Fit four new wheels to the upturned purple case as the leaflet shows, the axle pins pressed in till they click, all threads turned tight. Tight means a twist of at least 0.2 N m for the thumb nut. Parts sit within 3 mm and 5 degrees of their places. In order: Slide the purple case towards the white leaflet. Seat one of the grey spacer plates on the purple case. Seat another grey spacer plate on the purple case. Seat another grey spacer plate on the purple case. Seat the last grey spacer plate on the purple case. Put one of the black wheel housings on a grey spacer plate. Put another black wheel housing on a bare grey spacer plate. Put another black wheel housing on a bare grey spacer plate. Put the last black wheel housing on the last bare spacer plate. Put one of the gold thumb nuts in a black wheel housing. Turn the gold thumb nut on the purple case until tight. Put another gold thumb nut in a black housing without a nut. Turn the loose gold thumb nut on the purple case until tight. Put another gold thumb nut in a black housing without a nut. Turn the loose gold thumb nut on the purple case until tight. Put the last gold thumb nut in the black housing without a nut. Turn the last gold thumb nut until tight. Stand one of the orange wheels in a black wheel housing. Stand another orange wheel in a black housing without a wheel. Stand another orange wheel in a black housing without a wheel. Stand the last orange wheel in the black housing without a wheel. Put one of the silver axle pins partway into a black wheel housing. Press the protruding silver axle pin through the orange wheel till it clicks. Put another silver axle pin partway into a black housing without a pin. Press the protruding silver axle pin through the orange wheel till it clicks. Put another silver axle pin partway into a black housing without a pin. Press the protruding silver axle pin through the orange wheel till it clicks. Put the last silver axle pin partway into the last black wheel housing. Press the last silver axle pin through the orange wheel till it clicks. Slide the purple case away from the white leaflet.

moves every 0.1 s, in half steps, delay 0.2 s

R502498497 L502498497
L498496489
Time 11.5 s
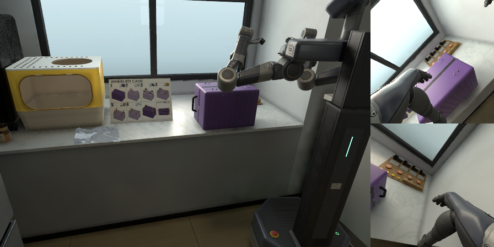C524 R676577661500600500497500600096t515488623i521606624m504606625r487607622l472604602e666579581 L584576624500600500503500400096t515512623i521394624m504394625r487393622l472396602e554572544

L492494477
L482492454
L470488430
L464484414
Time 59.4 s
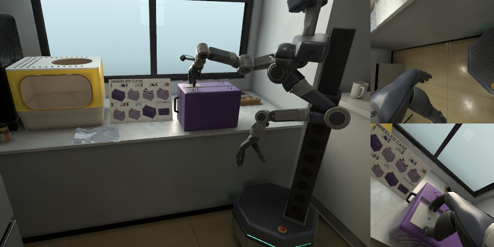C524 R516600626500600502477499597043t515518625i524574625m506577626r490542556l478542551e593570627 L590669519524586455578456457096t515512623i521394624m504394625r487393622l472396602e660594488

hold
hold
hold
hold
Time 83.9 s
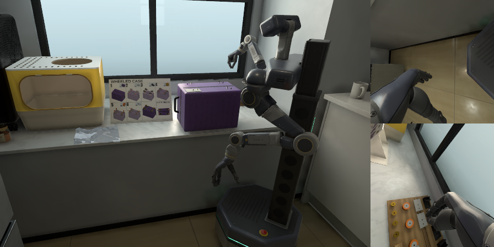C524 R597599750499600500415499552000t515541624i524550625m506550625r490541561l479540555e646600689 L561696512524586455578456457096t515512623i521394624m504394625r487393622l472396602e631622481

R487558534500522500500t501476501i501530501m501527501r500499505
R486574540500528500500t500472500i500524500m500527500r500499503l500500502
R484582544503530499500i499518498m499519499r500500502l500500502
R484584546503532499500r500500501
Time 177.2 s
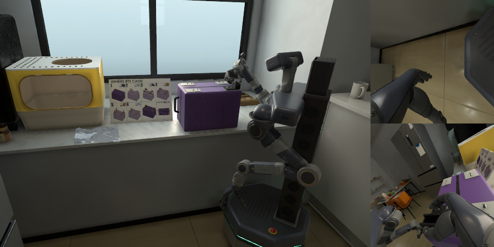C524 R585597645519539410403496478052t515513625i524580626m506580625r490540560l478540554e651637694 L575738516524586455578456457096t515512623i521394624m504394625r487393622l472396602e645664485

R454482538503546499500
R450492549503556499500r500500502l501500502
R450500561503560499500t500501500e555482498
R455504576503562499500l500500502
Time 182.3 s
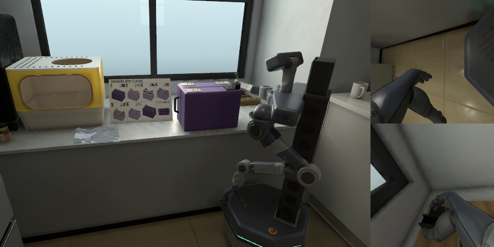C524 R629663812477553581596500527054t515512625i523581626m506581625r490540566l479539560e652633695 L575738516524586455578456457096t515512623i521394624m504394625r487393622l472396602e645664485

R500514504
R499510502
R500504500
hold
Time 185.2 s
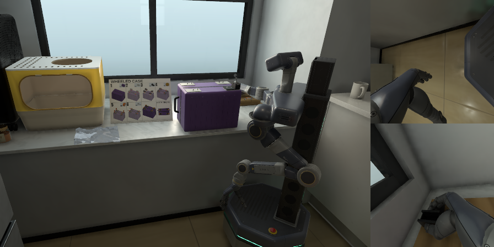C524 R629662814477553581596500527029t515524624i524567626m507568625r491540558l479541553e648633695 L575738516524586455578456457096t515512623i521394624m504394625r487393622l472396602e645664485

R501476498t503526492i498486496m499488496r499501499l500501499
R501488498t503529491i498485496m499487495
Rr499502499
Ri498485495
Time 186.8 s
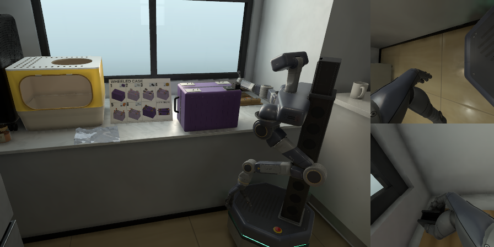C524 R636658815477553582596500527028t514524624i523566625m506567625r490543556l478542551e656631696 L583738518524586455579456457096t515512623i521394624m504394625r487393622l472396602e653664487

hold
hold
R488492497500494500500
R469484498500484500500
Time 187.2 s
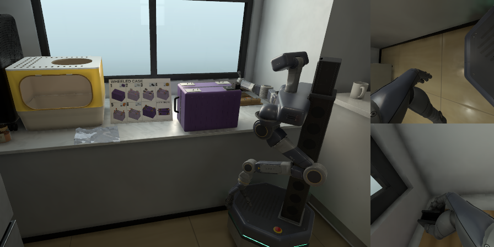C524 R636658815477553582596500527028t514524624i523566625m506567625r490543556l478542551e656631696 L583738518524586455579456457096t515512623i521394624m504394625r487393622l472396602e653664487

R440474495500470500500
R417466490500460500500
R403460484500452500500
R396458475500448500500
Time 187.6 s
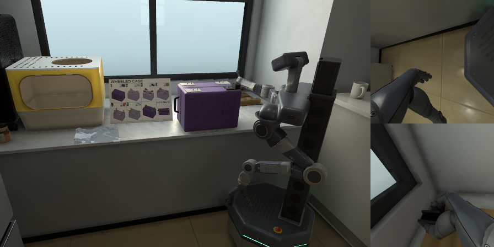C524 R624654815461553575589500546028t514524624i523566625m506567625r490543556l478542551e659630697 L583738518524586455579456457096t515512623i521394624m504394625r487393622l472396602e653664487

R394458467502448501500e516488500
R395458458502448501500
R398456449500446500500
R400456441499446502500
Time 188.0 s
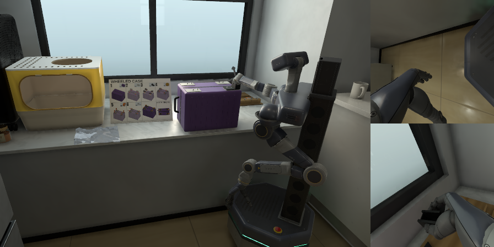C524 R600646807436553555565500576028t514524624i523566625m506567625r490543556l478542551e662628697 L583738518524586455579456457096t515512623i521394624m504394625r487393622l472396602e653664487

R407458433499448502500
R409460425500448500500e499496502
R417460420500448500500
R425460416500448500500
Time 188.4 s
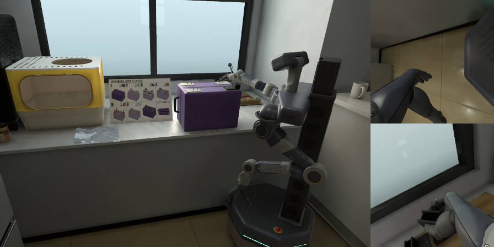C524 R575636790418553522526501597028t514524624i523566625m506567625r490543556l478542551e662628697 L583739518524586455579456457096t515512623i521394624m504394625r487393622l472396602e653664487

R430460410500448500500
R438460405500450500500
R445460400500450500500e487496502
R452462397500450500500
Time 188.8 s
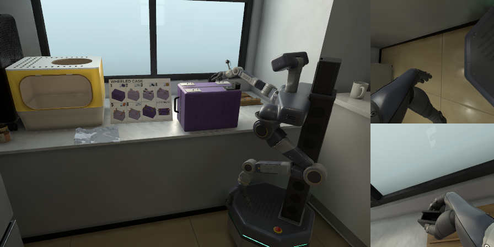C524 R562629772415553494493501600028t514524624i523566625m506567625r490543556l478542551e660629697 L583738518524586455579456457096t515512623i521394624m504394625r487393622l472396602e653664487

R459460392500448500500
R468460390498448499500
R476460388498448499500e478488501
R483460388500446500500e479488499
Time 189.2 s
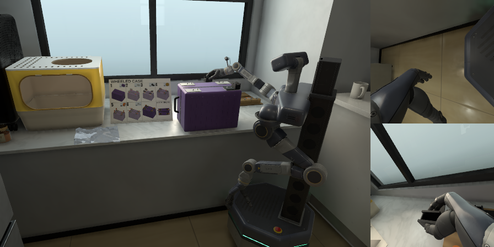C524 R553620748424553463456501590028t514524624i523566625m506567625r490543556l478542551e656629697 L583738518524586455579456457096t515512623i521394624m504394625r487393622l472396602e653664487

R493460386500446500500e478486498 Le499500502
R501462389501448498500
R510460390499448497500
R518460392498446499500
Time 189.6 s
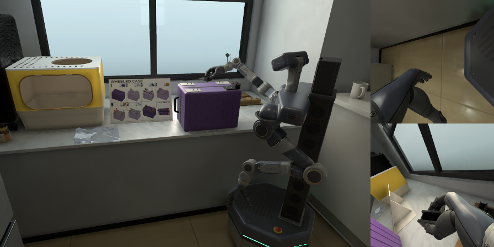C524 R552612723444554437425501566028t514524624i523566625m506567625r490543556l478542551e652626696 L583739518524586455579456457096t515512623i521394624m504394625r487393622l472396602e653664487

R527460395498446499500
R537458399499446497500e475474495
R547458402499444497500e474472494
R553458406501442498500e473474491
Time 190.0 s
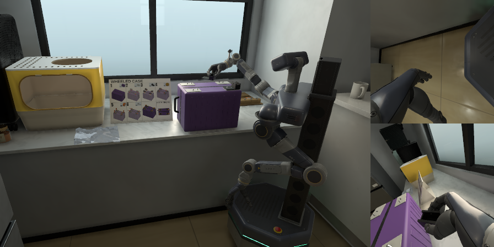C524 R558603699474554420405501532028t514524624i523566625m506567625r490543556l478542551e647622695 L583738518524586455579456457096t515512623i521394624m504394625r487393622l472396602e653664487

R556460417501444498500e471474490
R558462430499450497500e476478490
R547476449499462497500
R534492467499472497500t505529491
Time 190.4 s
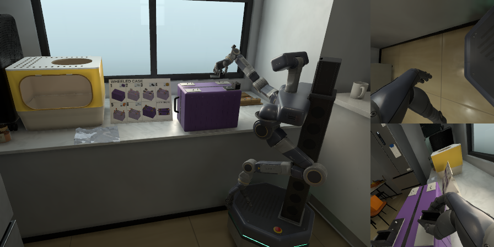C524 R572594681508554416400501492028t514524624i523566625m506567625r490543556l478542551e642617694 L583738518524586455579456457096t515512623i521394624m504394625r487393622l472396602e653664487

R520508482499484497500
R510518492498494499500
R504518498
R503512499
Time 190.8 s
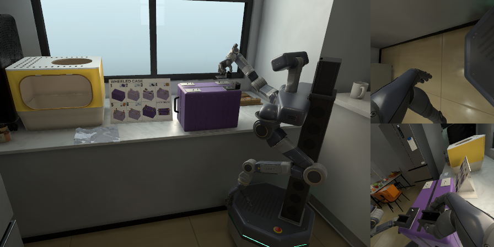C524 R577595677519554418402502478028t515524624i523566625m506567625r490543556l478542551e641619694 L583739518524586455579456457096t515512623i521394624m504394625r487393622l472396602e653664487

hold
hold
hold
hold
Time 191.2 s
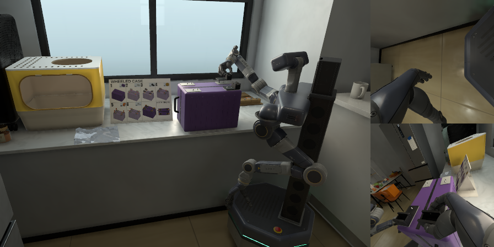C524 R577597677519553418402502478028t515524624i523566625m506567625r490543556l478542551e641621694 L583738518524586455579456457096t515512623i521394624m504394625r487393622l472396602e653664487

Rt503529490
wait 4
R501500498
hold
hold
hold
R501502498502498501500
R501506498
R499508497
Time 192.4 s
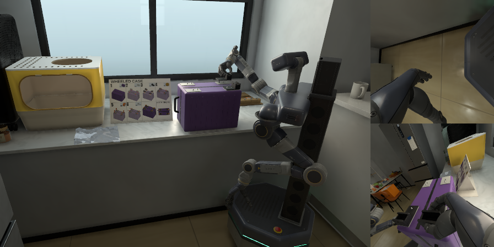C524 R577597677519554418402502478028t515524624i523566625m506567625r490543556l478542551e641621694 L583738518524586455579456457096t515512623i521394624m504394625r487393622l472396602e653664487

R499506497500498500500
R501504498
R501504498t502528491
hold
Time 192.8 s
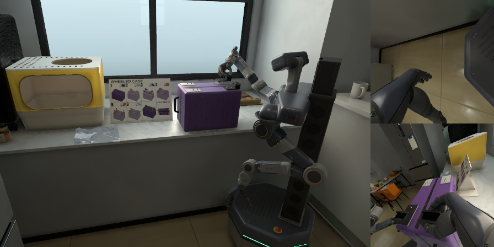C524 R577599677521554418403502477028t515524624i523566625m506567625r490543556l478542551e641622694 L583738518524586455579456457096t515512623i521394624m504394625r487393622l472396602e653664487

R501502498
hold
R501502498
hold
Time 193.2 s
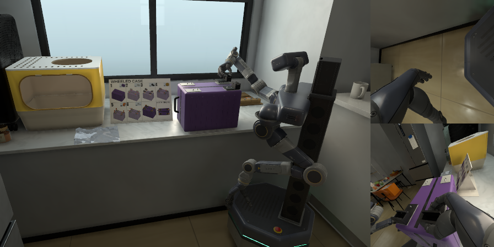C524 R577600677521554418403502476028t514524624i523566625m506567625r490543556l478542551e641623694 L583738518524586455579456457096t515512623i521394624m504394625r487393622l472396602e653664487

R501502498
hold
hold
hold
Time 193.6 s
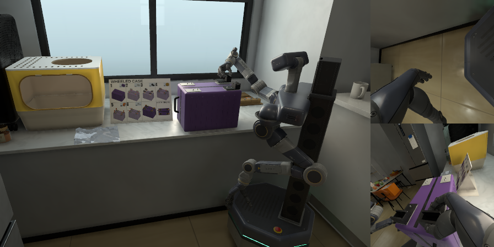C524 R577601677521554418403502476028t514524624i523566625m506567625r490543556l478542551e641623694 L583738518524586455579456457096t515512623i521394624m504394625r487393622l472396602e653664487

R502502497
R501506498
R501508498
R501508498
R501506498
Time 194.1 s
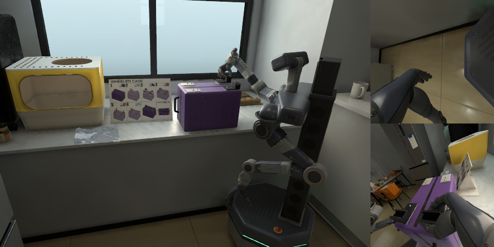C524 R577602677521554418403502476028t514524624i523566625m506567625r490543556l478542551e641624694 L583738518524586455579456457096t515512623i521394624m504394625r487393622l472396602e653664487

R501504498
hold
hold
Rt502522494i499489497m500490496
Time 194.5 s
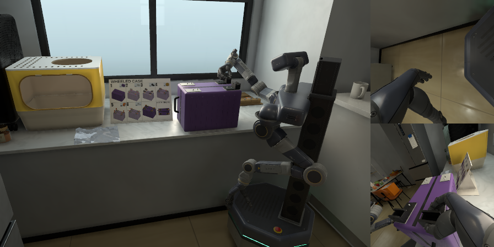C524 R577603677521554418403502476028t515524624i523567625m506567625r490543556l478542551e641625694 L583738518524586455579456457096t515512623i521394624m504394625r487393622l472396602e653664487

Rt500508499i500496499m500497499
R501500498498500499500t500499500i500501500m500501500
Rt500498500i500502500m500502500
R501496498500500500500t500497500i499503500m500503500
R502488497502500501500t500497500i500504500m500504500
R502480497t500490500i500511500m500511500r500500503l501498502
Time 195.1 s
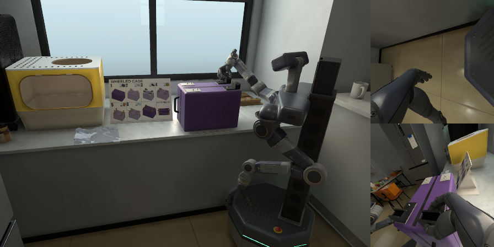C524 R577603677521553418403502476034t515521625i523569626m506570625r490543556l478542551e641625694 L583738518524586455579456457096t515512623i521394624m504394625r487393622l472396602e653664487

R501472498502502501500i500511500m500510500r500499504l500499503e501474498
R501466498500510500500t500494500r500498507l501498506
R502462501500518500500i500503500r500499504
R498466511500526500500m500501500r500501503l500500503
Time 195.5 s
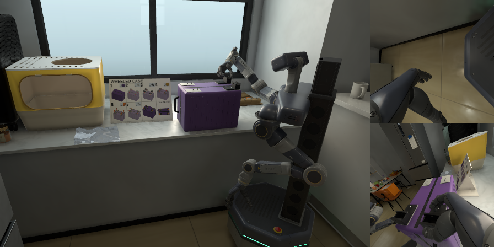C524 R577598677518554418402502480054t515512625i523581626m506580625r490541560l478540555e642621694 L583739518524586455579456457096t515512623i521394624m504394625r487393622l472396602e654664487

R492472521500532500500t500501500r500500502l500500502
R484482530500536500500r500500502
R478492538500538500500
R474496543499538502500r500499501l501500501
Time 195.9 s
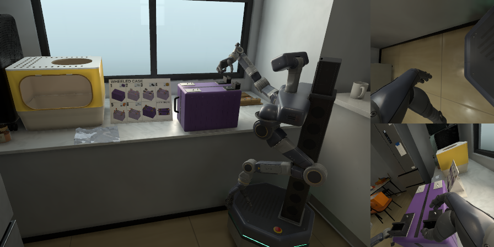C524 R574592681499554416400502502054t515512625i523581626m506581625r490541564l478539558e647619695 L583738518524586455579456457096t515512623i521394624m504394625r487393622l472396602e654664487

R474496543499536502500r500499501e528496503
R475496541500536500500
R475496541500538500500r500500501
R475498541500538500500
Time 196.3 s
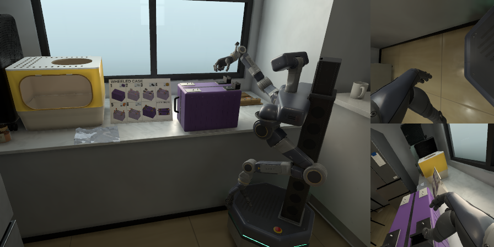C524 R567591691476554419404502529054t515512625i523581626m506581625r490540565l479539559e653618696 L583738518524586455579456457096t515512623i521394624m504394625r487393622l472396602e653664487

R474498540500538500500
R475496539502536501500e502508501
R476494537502534501500
R482496526500526500500
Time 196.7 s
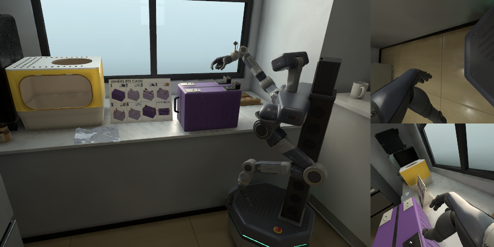C524 R561591701454554429416502555054t515512625i523581626m506581625r490540566l479539559e655618696 L583738518524586455579456457096t515512623i521394624m504394625r487393622l472396602e653664487

R490496517500516500500
R496498507500508500500
hold
hold
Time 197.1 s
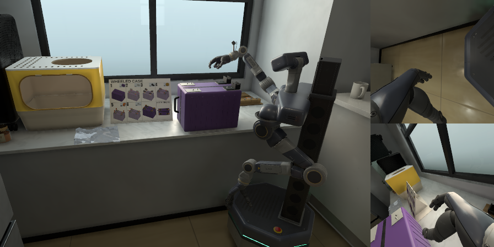C524 R557590706445554436425502566054t515512625i523581626m506581625r490540566l479539559e655618696 L583738518524586455579456457096t515512623i521394624m504394625r487393622l472396602e653664487

hold
Re493508500
Re481518500
Re468526499
R499498497e466522498
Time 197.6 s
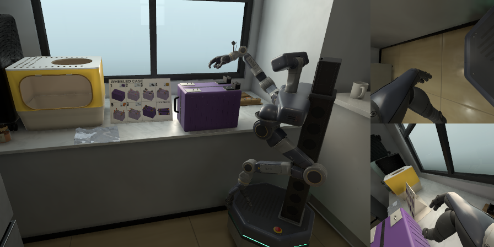C524 R557590706445554436425502566054t515512625i523581626m506581625r490540566l479539559e654620696 L583738518524586455579456457096t515512623i521394624m504394625r487393622l472396602e653664487

Re467520497
hold
hold
hold
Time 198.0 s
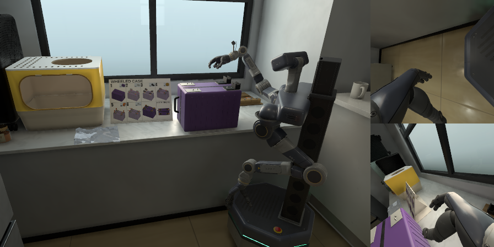C524 R557590706445554436425502566054t515512625i523581626m506581625r490540566l479539559e648624696 L583738518524586455579456457096t515512623i521394624m504394625r487393622l472396602e653664487

B503503500
B513511499
R498500496 B523520499
B528524499
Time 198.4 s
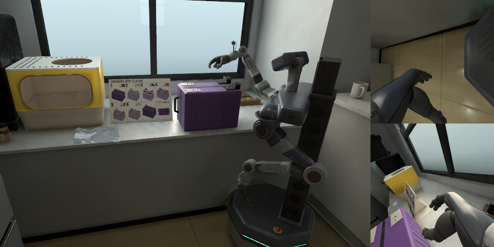C524 R557590706445553436425502566054t515512625i523581626m506581625r490540566l479539559e645624695 L582738517524586455579456457096t515512623i521394624m504394625r487393622l472396602e651664486

B525521499
B514512499
hold
hold
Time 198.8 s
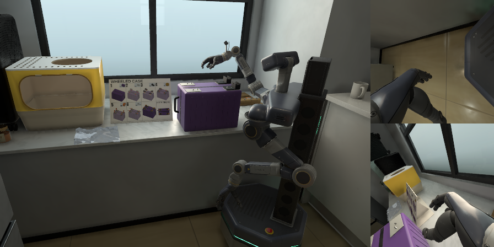C524 R541591703445554436425502566054t515512625i523581626m506581625r490540566l479539559e632624693 L567739515524586455578455457096t515512623i521394624m504394625r487393622l472396602e637664484

hold
hold
hold
hold
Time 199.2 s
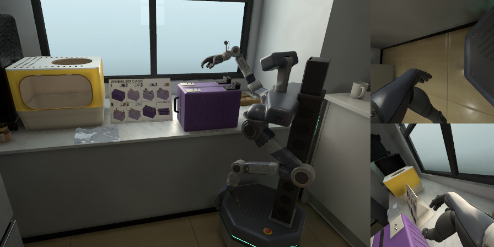C524 R543590704445554436425502566054t515512625i523581626m506581625r490540566l479539559e633624693 L568738515524586455578456457096t515512623i521394624m504394625r487393622l472396602e638664484

hold
hold
hold
R509506501505496496500
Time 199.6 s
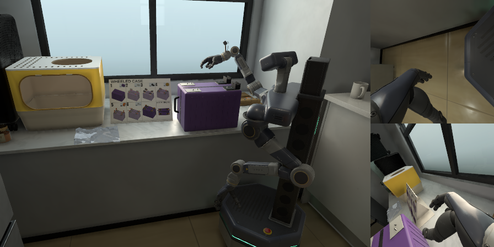C524 R543590704445554436425502566054t515512625i523581626m506581625r490540566l479539559e633624693 L568738515524586455578456457096t515512623i521394624m504394625r487393622l472396602e638664484

R518514506511492490500
R532524512520488482500
R546534520529482475500
R555544532535478472500
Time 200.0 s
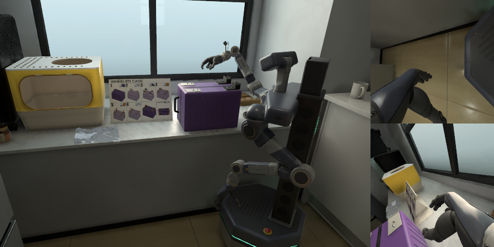C524 R545593705451560437423502563054t515512625i523581626m506581625r490540566l479539559e634621693 L568738515524586455578456457096t515512623i521394624m504394625r487393622l472396602e638664484

R559548542539476469500e499474497
R561550550541476471500e488488497
R560550556542476472500e488494497
R557552564543476474500e494500499
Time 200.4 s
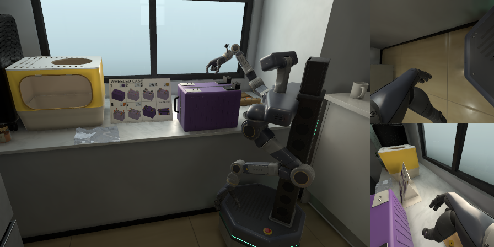C524 R560605715478586453413505549054t515512625i523581626m506581625r490540566l479539559e634617693 L568738515524586455578456457096t515512623i521394624m504394625r487393622l472396602e638664484

R554552569544474477500e504500500
R549552575545474478500
R546552580546476481500
R539550583547476483500
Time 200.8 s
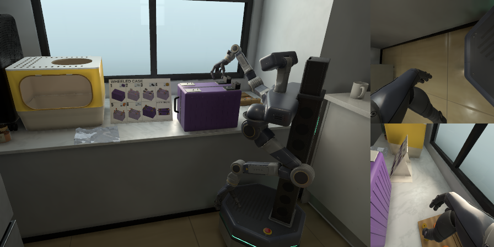C524 R571616729499597477407507536054t515512625i523581626m506581625r490540566l479539559e635617693 L568738515524586455578456457096t515512623i521394624m504394625r487393622l472396602e638664484

R534552585548476486500
R527552588548476489500
R522554589549476492500
R514556590551476493500
